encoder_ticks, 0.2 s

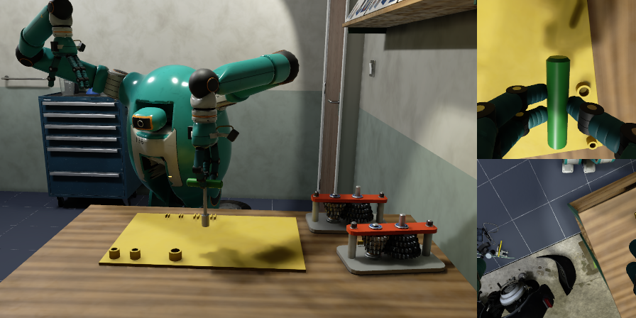R joints 106 72 -46 115 126 -115 -11, 314 -198 401, 0 0 -100, 0 100 0, 126, tips 0 -75 146, 12 74 147, -12 74 147. L joints 101 86 -94 90 -73 82 31, 473 417 199, 0 0 -100, 99 15 0, 14, tips 0 17 145, 12 -15 146, -12 -13 146. Torso joints 481. Base. Camera 1348 933 507, -87 -42 -24, -44 90 1
3255,2863,1524,3352,3478,741,1925,126,0,-75,146,12,74,147,-12,74,147,3201,3023,981,3070,1213,2984,2405,14,0,17,145,12,-15,146,-12,-13,146,481,0,0,2048

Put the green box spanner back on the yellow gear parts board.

3255,2864,1524,3353,3479,741,1926,126,0,-75,146,12,74,147,-12,74,147,3189,2918,985,2970,1215,2977,2488,0,0,-8,133,12,6,136,-12,5,138,481,0,0,2048
